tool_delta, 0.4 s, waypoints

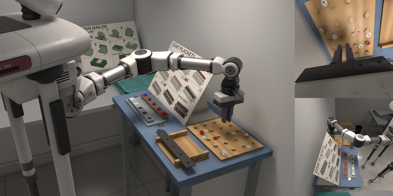R 314 662 1090, 0 100 -1, -92 0 -38, 13. Camera 741, 0 46 89, 100 1 0

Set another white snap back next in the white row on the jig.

R516468537501500500500
